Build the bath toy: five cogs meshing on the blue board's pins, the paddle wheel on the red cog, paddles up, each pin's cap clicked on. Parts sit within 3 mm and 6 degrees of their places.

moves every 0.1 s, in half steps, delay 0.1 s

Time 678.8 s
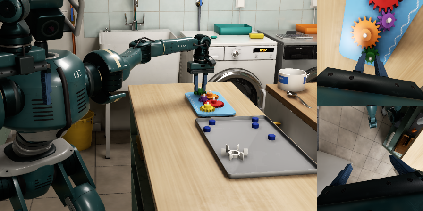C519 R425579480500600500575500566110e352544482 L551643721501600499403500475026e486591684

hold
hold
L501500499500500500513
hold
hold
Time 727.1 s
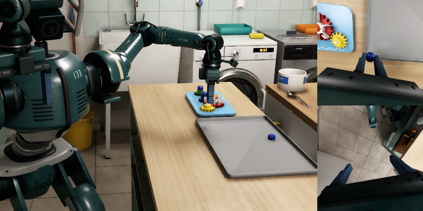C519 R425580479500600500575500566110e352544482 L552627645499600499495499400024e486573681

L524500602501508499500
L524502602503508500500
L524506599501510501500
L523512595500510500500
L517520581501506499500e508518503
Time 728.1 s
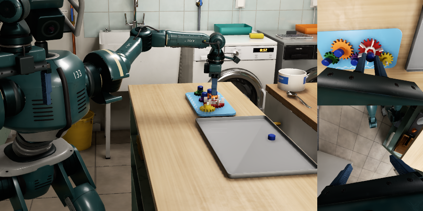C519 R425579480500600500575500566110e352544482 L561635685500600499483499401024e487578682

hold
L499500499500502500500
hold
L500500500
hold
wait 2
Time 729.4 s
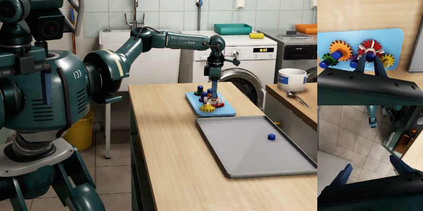C519 R425579479500600500575500566110e352544482 L561637685500600499483499402024e487578682

L500510500
L500512500
L500512500
L500512500
L500516500
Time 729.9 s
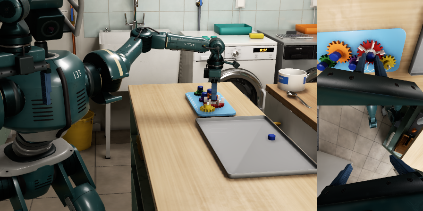C519 R425579479500600500575500566110e352544482 L561639685500600499483499402024e487579682

hold
hold
L500510500
L500504500
L500500500
L500498500
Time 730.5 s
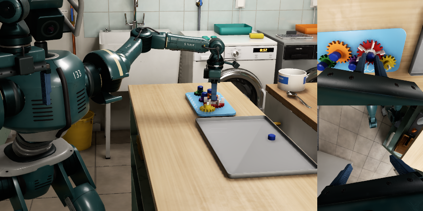C519 R425579480500600500575500566110e352544482 L561639685500600499483499402024e487579682

hold
hold
L500498500500500500515
hold
L500498500
hold
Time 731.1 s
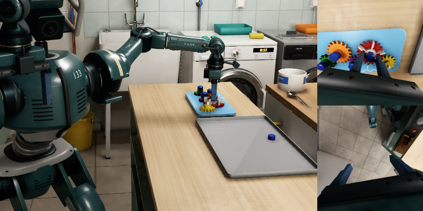C519 R425579479500600500575500566110e352544482 L561639685500600499483499402039e487578682

hold
hold
L500476500
L501454496
L512450475
L525458451500498500500e526496489
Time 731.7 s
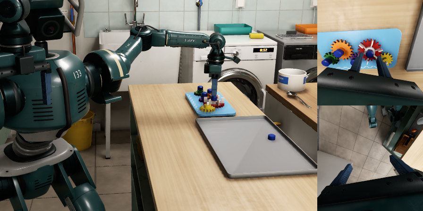C519 R425579480500600499575500566110e352544482 L563630681500600499483499401039e487576681

L535472427e538504485
L541486413500496500500e545506481
L541496407e553510477
L542500406500498500500
L544502404
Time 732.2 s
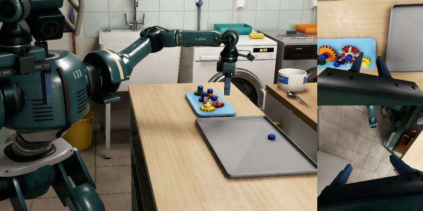C519 R425579480500600499575500566110e352544482 L573627659500600500485500401039e500578676

L542502406500498500500
L542502406499496499500
L542502406
L542502406500498500500
L544502404500498500500
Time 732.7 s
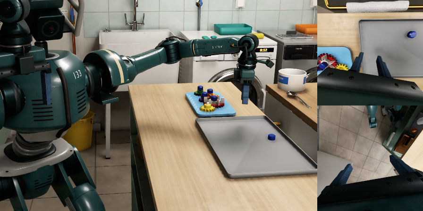C519 R425579480500600499575500566110e352544482 L586627630500600500488500401039e519590663

L544504404500498500500
L542504406500498500500
L542510406
L539520411501498499500
L531534431
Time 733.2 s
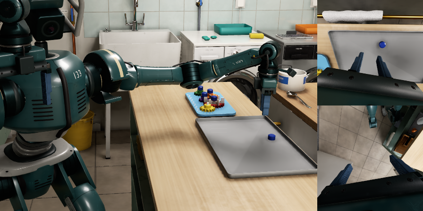C519 R425579479500600499575500566110e352544482 L597629607500600499490499401039e534604636

L520544455
L512538478
L506528492499498499500
L501514499
L500504500
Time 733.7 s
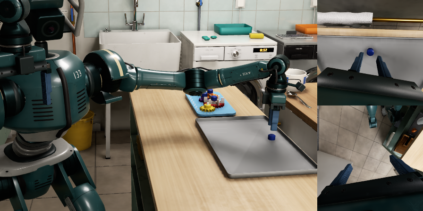C519 R425579480500600500575500566110e352544482 L600638601500600499491499400039e535607631

hold
hold
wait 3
L500514500
L500528500
L500534500
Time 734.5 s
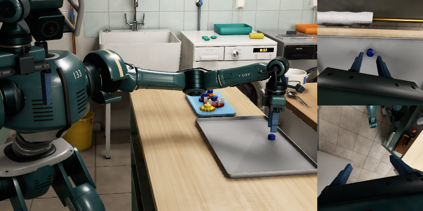C519 R425579479500600500575500566110e352544482 L600641601500600499491499400039e535608632

L500532500
L500526500
L499518499500502500500
hold
hold
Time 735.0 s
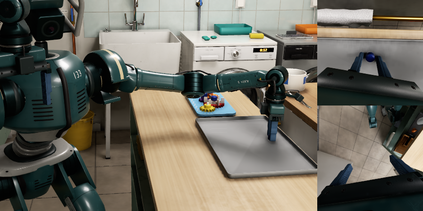C519 R425579480500600500575500566110e352544482 L600647601500600499490499400039e534610633

L500500500500500500461
hold
hold
hold
hold
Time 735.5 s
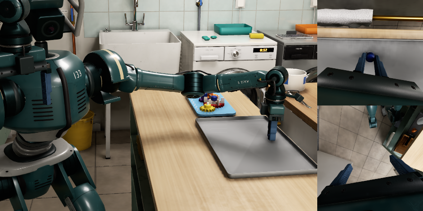C519 R425579479500600500575500566110e352544482 L600647601500600499490499400024e534610633

hold
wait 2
L500472500
L500444503500498500500
L493430513500492500500
L481430529500488500500
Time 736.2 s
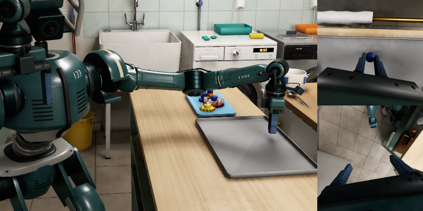C519 R425579479500600500575500566110e352544482 L598635603501600499494499400024e535607632

L464442555500484500500e479470568
L450460574500480500500e462466599
L444480588499480501500e448458610
L440494593499480501500
L438498591499480501500
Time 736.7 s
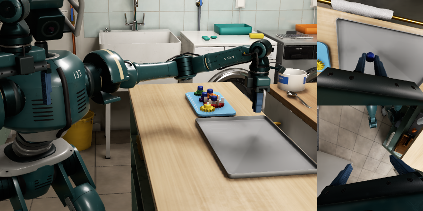C519 R425579480500600500575500566110e352544482 L584628624502600499512499401024e523595658

L438496591499482501500
L438498591499482501500
L438498591499480501500e417442553
L440498590500480503500e417460544
L440500590501480501500e419468537
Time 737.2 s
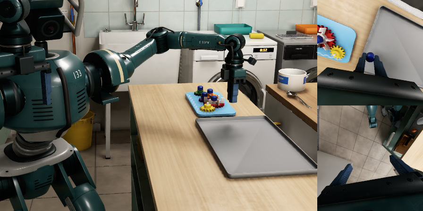C519 R425579480500600500575500566110e352544482 L568627647501600499528499404024e499576676

L441504591501480501500e419474532
L442508587500482500500e428484526
L451518573500486500500
L464528555500488500500
L478528532501490501500
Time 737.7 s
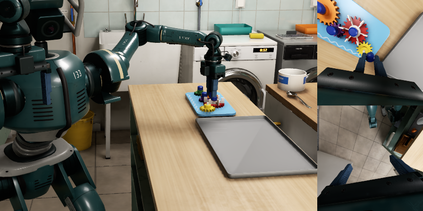C519 R425579480500600500575500566110e352544482 L554632668501600499543498410024e480572682

L489522514501494501500
L497512506
hold
L501500499
hold
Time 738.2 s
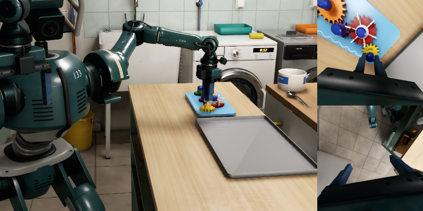C519 R425579480500600500575500566110e352544482 L552635670500600499546499411024e479572683

hold
L500500500
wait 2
L500502500
L500506500
L500510500
L500512500
L500512500
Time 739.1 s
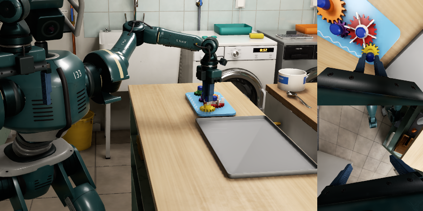C519 R425579480500600500575500566110e352544482 L552637670500600499546499411024e480572683

L500512500
L500510500
L500510500
L500510500
L500512500
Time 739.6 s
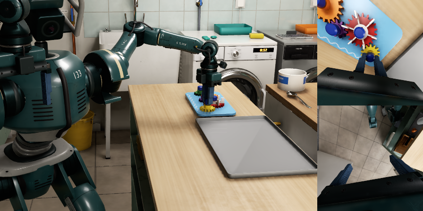C519 R425579479500600500575500566110e352544482 L552639669500600499546499411024e480573683

L500516500
L500516500
L500516500
L500512500
L500508500
L500502500
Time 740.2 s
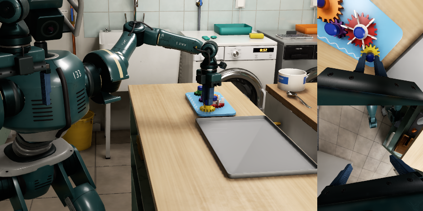C519 R425580479500600500575500566110e352544482 L552639669501600499546499411024e480573683

L500500500
L500498500
hold
hold
L500498500500500500515
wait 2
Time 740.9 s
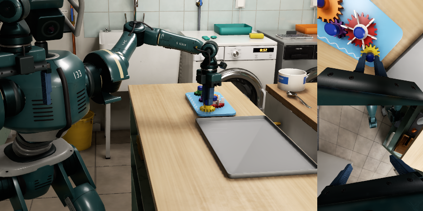C519 R425579480500600500575500566110e352544482 L553639669501600499546499411031e480572683

hold
L500496500
L500476500e496502501
L500452500
L504432499
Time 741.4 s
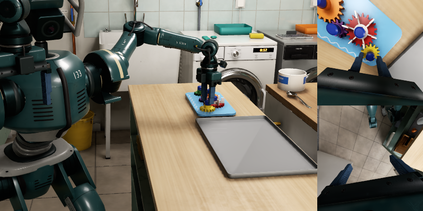C519 R425579480500600500575500566110e352544482 L552635669500600499546499411039e479572683

L511422494499500501540
L521414488499500501540
L530412482500500500540
L527424482500500500540
L520440486500500500540
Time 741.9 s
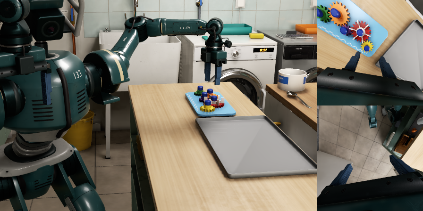C519 R425579479500600499575500566110e352544482 L557612667500600499546499411065e485566679

L514460492500500500540e521496490
L510476496
L506490497
hold
L500500500
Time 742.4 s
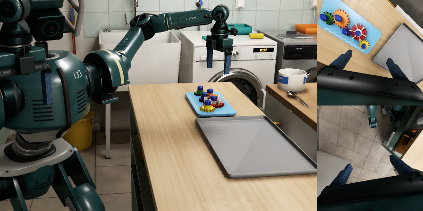C519 R425579480500600499575500566110e352544482 L560604665500600499545499411110e488565677

hold
hold
hold
hold
hold
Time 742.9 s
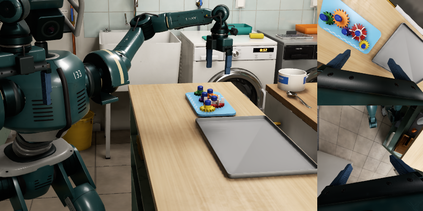C519 R425579480500600500575500566110e352544482 L560604665500600499545499411110e488565677

hold
hold
hold
hold
hold
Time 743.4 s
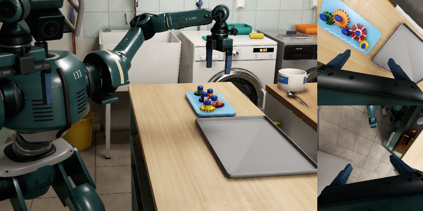C519 R425579480500600500575500566110e352544482 L560604665500600499545499411110e488565677

done
